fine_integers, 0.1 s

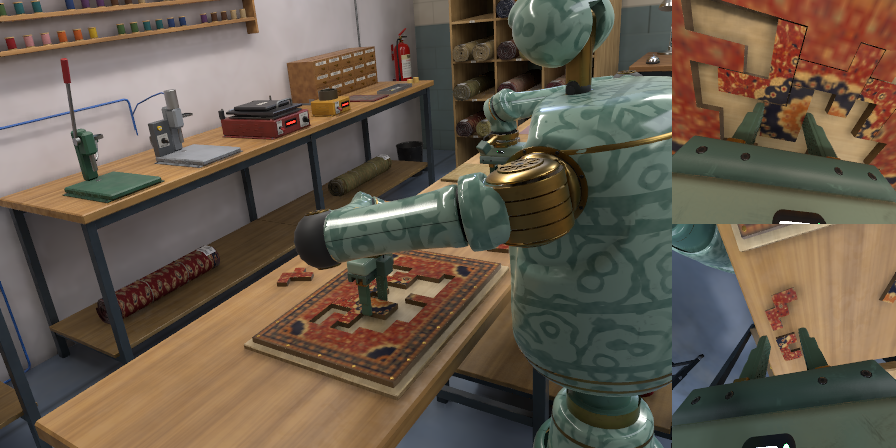R 327 -389 1016, -1 0 -100, 100 0 -1, 41. L 455 54 893, 0 0 -100, 0 -100 0, 54. Base. Camera -181 964 1511, 58 -73 -36, -81 -58 -12
32746,-38937,101620,-22191,-22215,92,4071,45507,5379,89326,-31402,8,-2,5370,0,0,0

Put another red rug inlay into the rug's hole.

32737,-38936,101622,-22190,-22215,92,4071,45482,5442,89083,-31400,0,-10,4380,2,-1,0
